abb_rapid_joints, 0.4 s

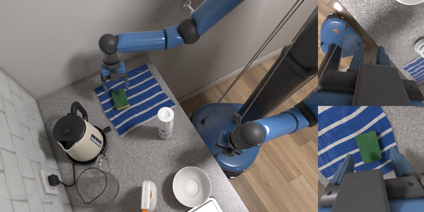R joints 13 37 64 16 -95 -87, 670 -293 116, 17 24 -96, 96 -26 10, 82. L joints -5 -4 122 8 -109 50, 421 154 106, 14 -15 -98, 65 -73 21, 30. Torso joints 816. Camera 727 248 971, -19 -39 -90, -88 48 -2
T_ROB_R: MoveAbsJ [13.3,37.2,64.3,15.7,-94.8,-87.0], vmax, fine, tool0;
T_ROB_R: g_MoveTo 82.0;
T_ROB_L: MoveAbsJ [-5.2,-3.7,122.2,8.5,-109.4,50.4], vmax, fine, tool0;
T_ROB_L: g_MoveTo 30.2;
Set_torso [816.0];

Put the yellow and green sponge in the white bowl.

T_ROB_R: MoveAbsJ [14.9,37.1,62.2,16.4,-93.9,-93.3], vmax, fine, tool0;
T_ROB_L: MoveAbsJ [-3.0,-9.3,126.7,8.8,-109.4,50.3], vmax, fine, tool0;
